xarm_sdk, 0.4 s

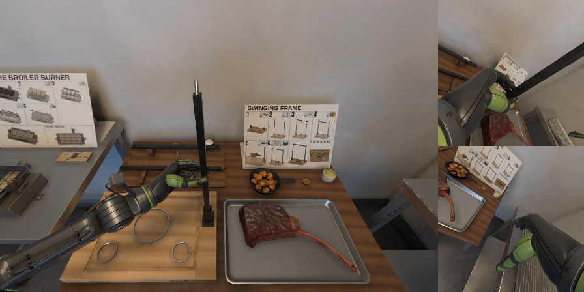R 180 -580 1030, 0 0 -100, 100 -9 0, 96, tips 15 -12 123, 21 106 124, 4 106 125, -13 107 122, -28 104 102. L 412 39 1038, 2 -100 -4, -100 -2 2, 11, tips 16 -34 124, 24 -60 125, 6 -60 125, -10 -43 56, -22 -42 51. Base. Head 0 43. Camera 103 -1 1431, 73 0 -68, 0 -100 0
right.set_servo_cartesian([180.2, -579.6, 1030.5, 179.8, -0.3, 84.6])
right.set_gripper_position(850)
right.move_thumb(15.0, -12.1, 123.1)
right.move_index(21.1, 105.7, 124.2)
right.move_middle(4.0, 106.4, 125.3)
right.move_ring(-12.5, 106.7, 121.6)
right.move_little(-28.1, 104.4, 102.2)
left.set_servo_cartesian([411.7, 39.3, 1038.4, 157.3, -87.4, -66.3])
left.set_gripper_position(97)
left.move_thumb(15.5, -34.0, 124.0)
left.move_index(24.1, -59.9, 124.7)
left.move_middle(6.4, -60.0, 124.5)
left.move_ring(-10.2, -42.8, 56.1)
left.move_little(-22.0, -42.2, 50.9)
base.move(0.0, 0.0, 0.0)
head.move(0.1, 43.1)

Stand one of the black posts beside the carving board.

right.set_servo_cartesian([179.9, -579.6, 1030.5, 179.9, -0.3, 84.6])
right.move_thumb(14.9, -12.0, 123.1)
right.move_index(21.1, 105.6, 124.3)
right.move_middle(3.9, 106.3, 125.3)
right.move_ring(-12.6, 106.7, 121.6)
left.set_servo_cartesian([411.4, 40.3, 1038.9, 158.5, -87.4, -67.6])
left.set_gripper_position(262)
left.move_thumb(15.8, -21.6, 124.3)
left.move_index(24.2, -72.4, 124.8)
left.move_middle(6.4, -71.7, 124.9)
left.move_ring(-10.2, -41.8, 58.1)
left.move_little(-21.4, -41.3, 51.6)
